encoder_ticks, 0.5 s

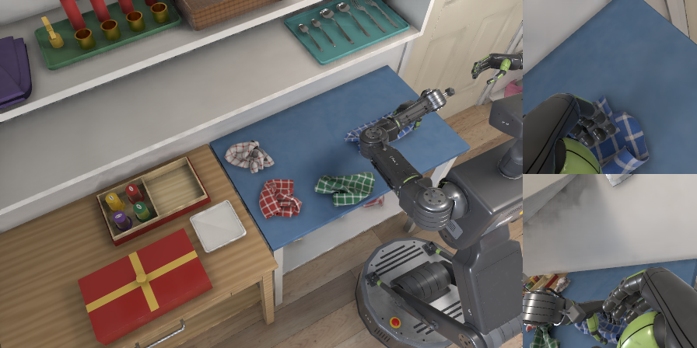R joints 8 71 9 94 -42 73 -168, 409 -330 1062, -24 91 -34, 97 26 1, 40, tips 15 19 124, 21 74 125, 4 75 126, -12 75 122, -28 77 109. L joints 76 -3 -87 81 47 -89 87, 477 -120 851, -15 -3 -99, -99 -7 15, 50, tips 15 -14 124, 21 -79 126, 4 -79 125, -13 -80 122, -28 -82 109. Torso joints 376. Base. Camera -269 856 2206, 50 -21 -84, -45 -89 -4
2135,2850,2151,3114,1568,2877,131,40,15,19,124,21,74,125,4,75,126,-12,75,122,-28,77,109,2908,2016,1064,2968,2583,1031,3040,50,15,-14,124,21,-79,126,4,-79,125,-13,-80,122,-28,-82,109,376,0,0,2048

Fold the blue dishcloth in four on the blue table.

2135,2850,2152,3114,1568,2877,131,40,15,19,124,21,74,125,4,75,126,-13,75,121,-28,77,109,2894,2016,1062,2948,2586,1050,3021,50,15,-14,124,21,-79,125,4,-79,125,-12,-80,122,-28,-82,109,376,0,0,2048
